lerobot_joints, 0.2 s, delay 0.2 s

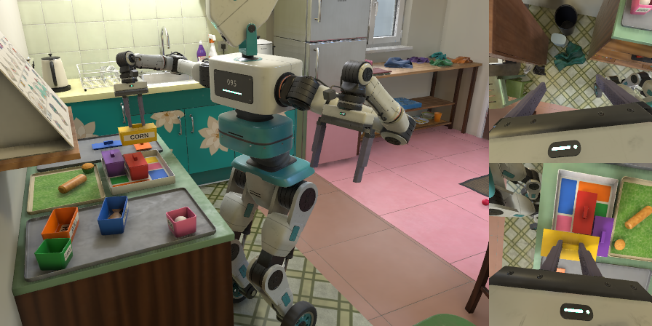R joints 93 103 -80 119 -72 93 -52, 309 -418 172, 8 25 -97, 94 -33 0, 41. L joints 127 122 -85 128 -84 116 -172, 225 499 221, 26 0 -97, 0 -100 0, 128. Torso joints 334. Base. Camera 1091 1087 675, -62 -68 -39, -73 68 -2
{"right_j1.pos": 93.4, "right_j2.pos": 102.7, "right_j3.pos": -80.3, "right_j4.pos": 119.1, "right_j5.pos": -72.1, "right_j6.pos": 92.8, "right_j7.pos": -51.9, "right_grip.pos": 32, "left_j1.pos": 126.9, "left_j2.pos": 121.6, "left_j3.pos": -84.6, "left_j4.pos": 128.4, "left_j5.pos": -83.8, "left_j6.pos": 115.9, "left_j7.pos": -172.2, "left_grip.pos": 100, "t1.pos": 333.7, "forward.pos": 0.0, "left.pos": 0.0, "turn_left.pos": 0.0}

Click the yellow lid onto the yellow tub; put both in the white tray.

{"right_j1.pos": 92.0, "right_j2.pos": 102.9, "right_j3.pos": -82.1, "right_j4.pos": 119.1, "right_j5.pos": -72.9, "right_j6.pos": 89.8, "right_j7.pos": -53.5, "right_grip.pos": 24, "left_j1.pos": 126.9, "left_j2.pos": 121.6, "left_j3.pos": -84.7, "left_j4.pos": 128.4, "left_j5.pos": -83.8, "left_j6.pos": 115.8, "left_j7.pos": -172.2, "left_grip.pos": 100, "t1.pos": 333.8, "forward.pos": 0.0, "left.pos": 0.0, "turn_left.pos": 0.0}
